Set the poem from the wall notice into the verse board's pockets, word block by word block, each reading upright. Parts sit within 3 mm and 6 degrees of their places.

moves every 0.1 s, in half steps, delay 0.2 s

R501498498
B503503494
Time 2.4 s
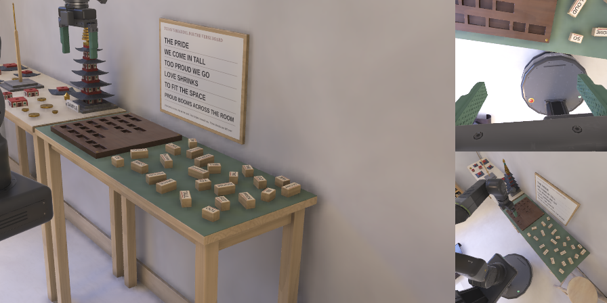C519 R395568644500600500580500440110e366473564

B510511480
B518521462
B525528449
R499502504 B528531443
B526529446
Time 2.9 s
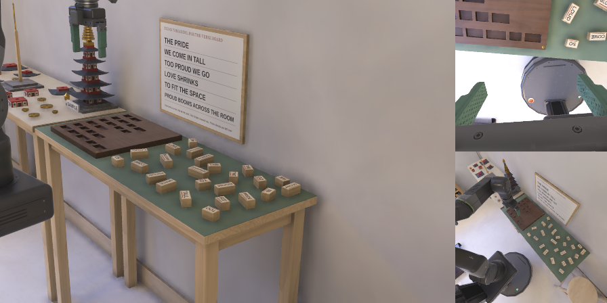C519 R403568648500600500575500433110e367473569

B520523458
B512513475
hold
hold
hold
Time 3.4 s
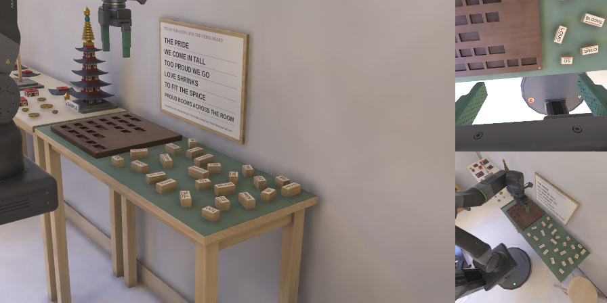C519 R419568656500600500564500423110e372473584

hold
hold
hold
hold
R510502493500496500460
R525506486500490500460
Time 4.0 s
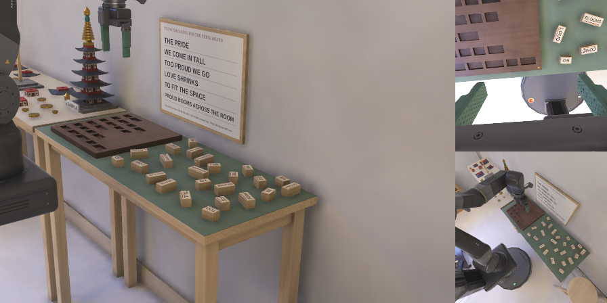C519 R419568655500600500564500423110e372473584

R544516477502484499460
R563524468503478497500
R585532458501474496460
R599538452501472496460
R604540451501470496500
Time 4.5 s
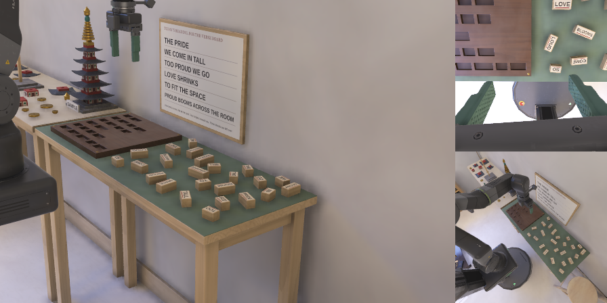C519 R428571651501600501572500431079e375474585

R604540449501470496500
R604542449501472496500
R604544451501472496500
R604546451501472496500
R602548450500472494500
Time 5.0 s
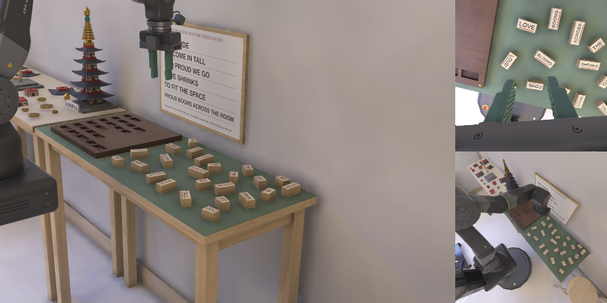C519 R457583638502600503589499454039e390478589

R601548452500472494500
R599548452502472494500
R599552452502472494500
R599554454500470494500
R596560457500470494500
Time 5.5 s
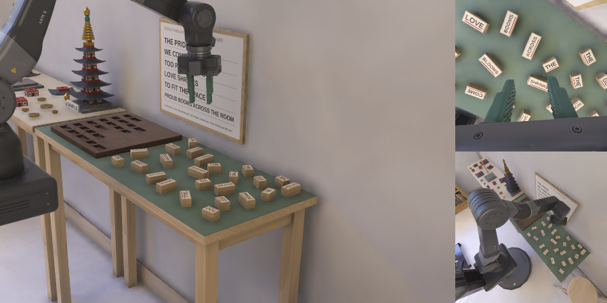C519 R485596625505600505598496479039e410487592

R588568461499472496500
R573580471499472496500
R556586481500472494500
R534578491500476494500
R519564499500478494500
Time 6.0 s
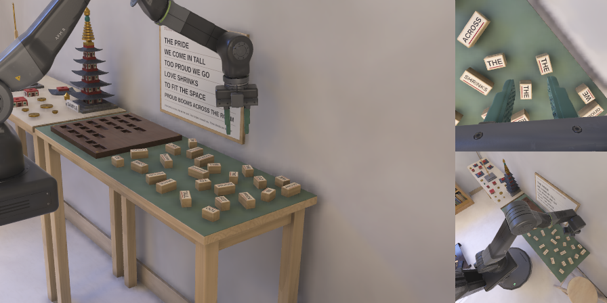C519 R510615614506600507600493507039e432503592

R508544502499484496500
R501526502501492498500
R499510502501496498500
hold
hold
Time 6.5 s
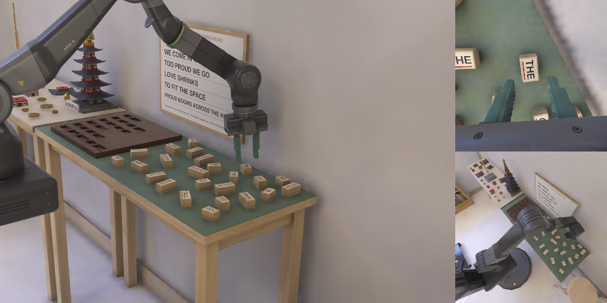C519 R516631613509599508597490524039e441513594

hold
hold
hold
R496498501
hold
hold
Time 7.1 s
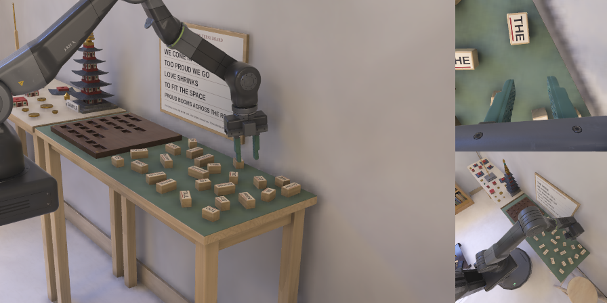C519 R516631613509599508596489525039e441513594

hold
R494492505502500499500
R490486514506500495500
R480488532508500488500
R472492546511500484500
R469500549513500485500
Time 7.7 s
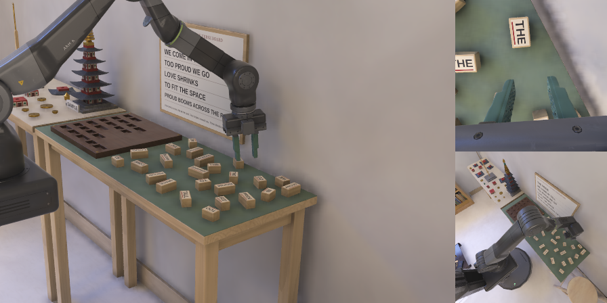C519 R515630614511599510596487524039e439511594

R475504545512500487500
R483508530509500490500
R491508516
R496506507502500499500
hold
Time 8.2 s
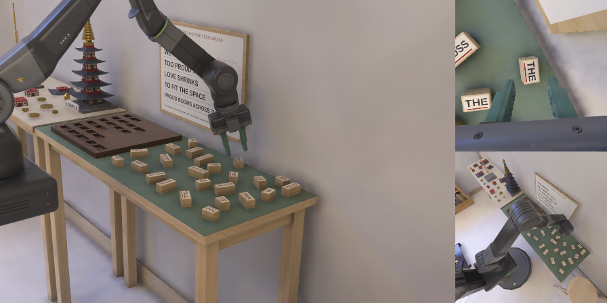C519 R509630626523595519594473522039e433507598

R500498500501500498500
hold
hold
R500508500
R503520503
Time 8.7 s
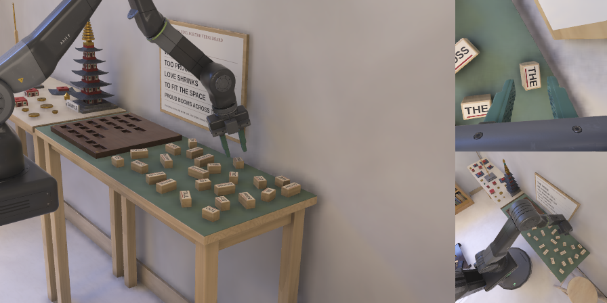C519 R508631627524595520593471522039e433507599

R507528506
R507530506
R503522503
R501514502
R501504502500500500500
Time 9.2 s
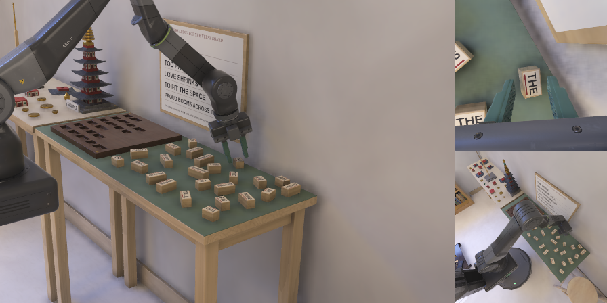C519 R510637628524595520593472522039e436511601

hold
hold
R498500499500500500471
hold
R498498499
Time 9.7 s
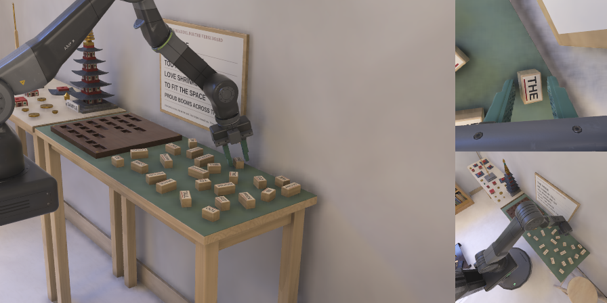C519 R510639628524595520593472522039e437513601

hold
hold
hold
hold
hold
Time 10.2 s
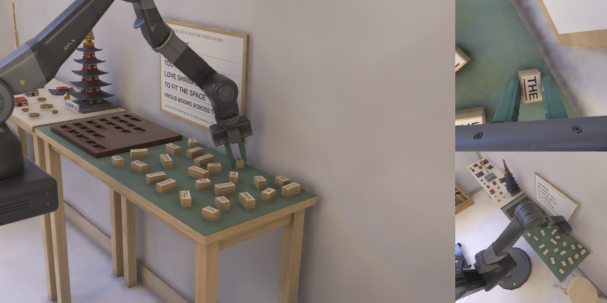C519 R510639628524595520593472522025e437513601

R495488496
R488474497
R472456504
R452444521
R429452550500498500500
R411472576498496501500
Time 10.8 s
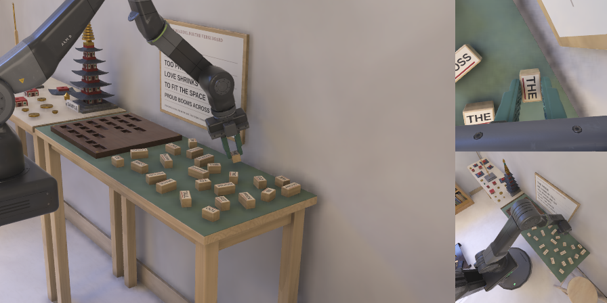C519 R506632629524595520593472522023e434508600

R403484589496492505500
R402490592496490507500
R404492593496488507500
R406494594496486507500
R408494594496488507500
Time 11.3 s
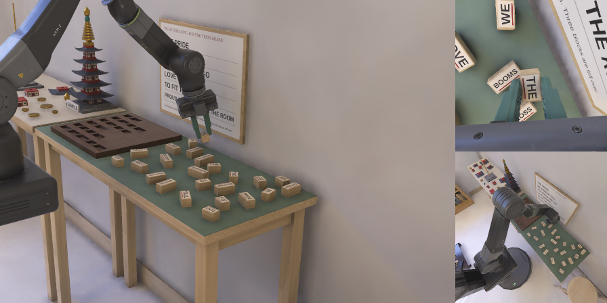C519 R482626651519596519593476529023e418500609

R408494594496488507500
R409496597496486507500
R411500597497486510500
R413500600497488510500
R413500600498488508500
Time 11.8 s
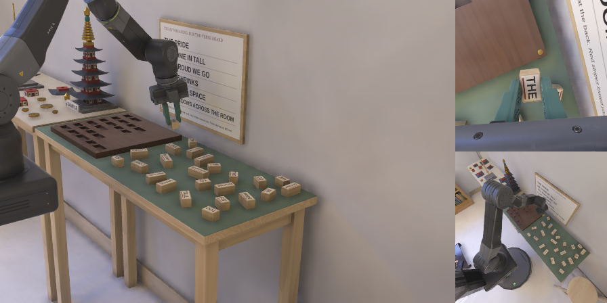C519 R456625678511598516590483541023e404501622

R415502600498486508500
R417502601498486508500
R418504601498486508500
R420506602498488508500
R424506597500488508500
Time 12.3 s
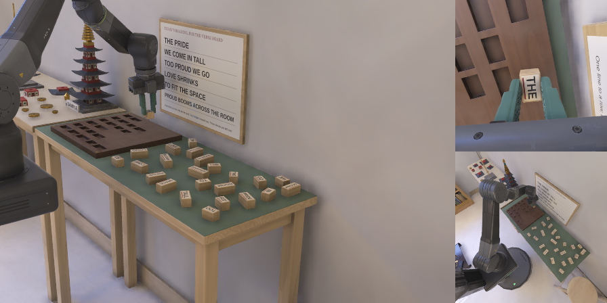C519 R433626706502599513585491552023e392509636

R430506590500486508500
R443506575500488508500
R456508558500490506500
R471510535501494504500
R484510518499496504500
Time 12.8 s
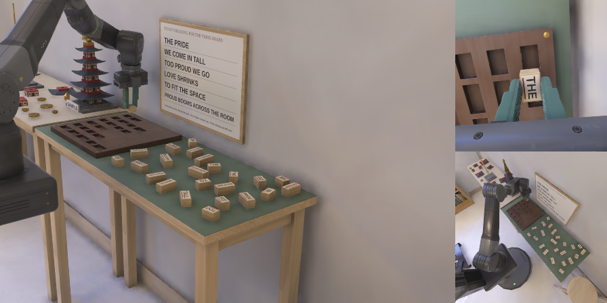C519 R414628731494599511578498562023e384523650

R494504507
R498500499
hold
hold
hold
hold
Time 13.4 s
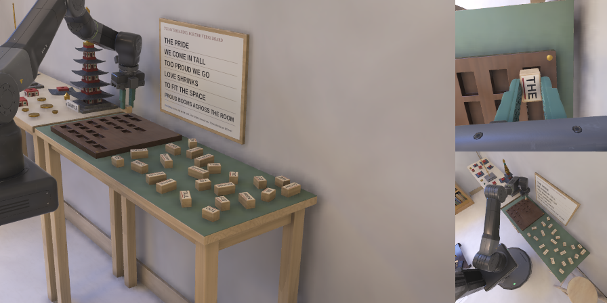C519 R411630735491599510577500564023e382529653

R501496496
R503496497
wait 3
R499500496502500499500
R501504496503500497500
R501506498504500495500
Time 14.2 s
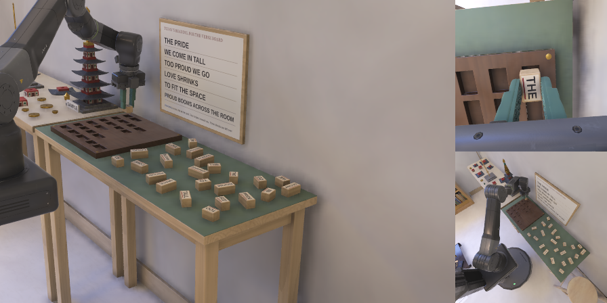C519 R411630735491599510577500564023e383529653

R501508498504502495500
R501508496503502497500
R501508496
R499508498
R499508498
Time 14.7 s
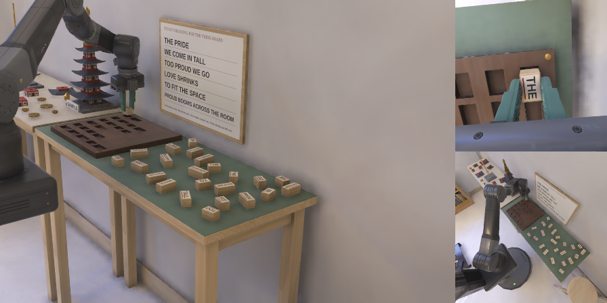C519 R411632735495599513577496563023e382528653

R501508498
R501508498
R501508498
R501506498
R501504496
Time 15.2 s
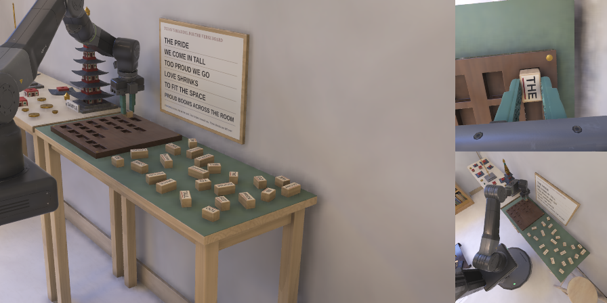C519 R411635735495599513577496563023e382530653

R499502496
hold
hold
R501498498500500500515
hold
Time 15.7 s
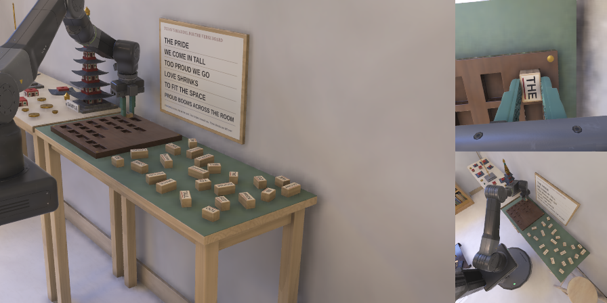C519 R411637735495599513577496564023e382530654

hold
hold
hold
hold
R499486496
R502472492
